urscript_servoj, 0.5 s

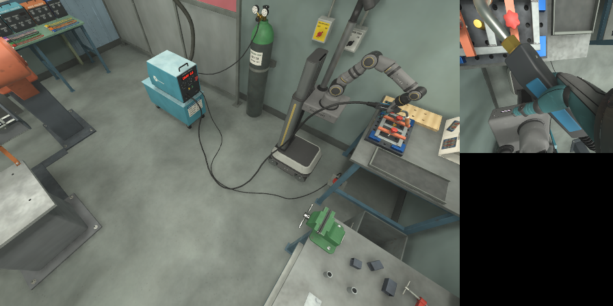R joints -6 16 -19 93 9 97 41, 371 -9 416, -61 61 -51, 15 -54 -83, 52, tips 28 9 107, 21 112 91, 4 37 80. Torso joints 561. Base. Camera 187 -1413 1325, -36 43 -83, 79 62 -2
servoj([-0.1036, 0.2746, -0.3317, 1.6207, 0.1538, 1.6997, 0.7182])
rq_move(90)
set_thumb([0.028, 0.009, 0.107])
set_index([0.021, 0.112, 0.091])
set_middle([0.004, 0.037, 0.080])
set_torso([0.561])
set_base([0.000, 0.000, 0.0000])

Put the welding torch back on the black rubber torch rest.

servoj([-0.1111, 0.3058, -0.3308, 1.5841, 0.1316, 1.7446, 0.7429])
rq_move(137)
set_thumb([0.030, 0.031, 0.106])
set_index([0.020, 0.109, 0.093])
set_middle([0.004, 0.028, 0.069])
set_base([0.000, 0.000, 0.0001])
